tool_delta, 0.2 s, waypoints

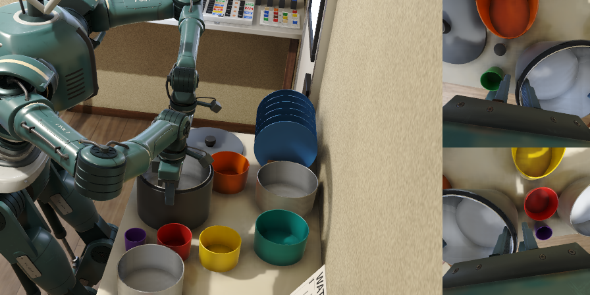R -45 959 1197, 1 100 5, -7 5 -100, 24. L -30 957 1391, 1 100 -2, -9 -2 -100, 25. Base. Camera 1081, 5 56 83, 100 -8 0

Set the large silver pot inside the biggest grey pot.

R500506520500500501497 L499495520502499498497 B500500500
